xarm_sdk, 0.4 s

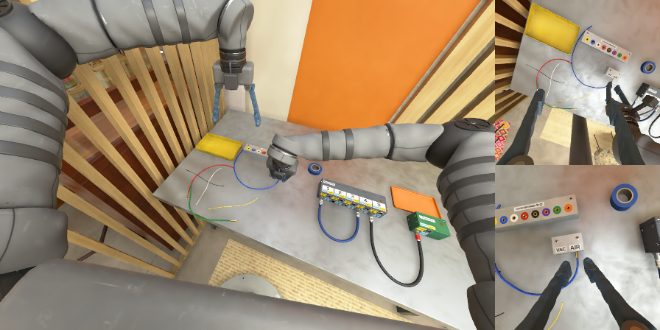R 523 -61 871, 34 -8 -94, -25 -97 -1, 25. L 544 113 1115, 0 0 -100, 0 -100 0, 124. Camera 97 11 1423, 64 10 -76, 15 -99 0
right.set_servo_cartesian([522.9, -61.1, 870.6, -179.4, -20.4, -14.4])
right.set_gripper_position(171)
left.set_servo_cartesian([543.6, 112.7, 1115.1, 180.0, 0.0, 0.0])
left.set_gripper_position(850)

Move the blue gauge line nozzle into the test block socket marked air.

right.set_servo_cartesian([509.2, -57.5, 930.8, -179.6, -20.2, -14.4])
left.set_servo_cartesian([543.6, 112.7, 1115.0, 180.0, 0.0, 0.0])
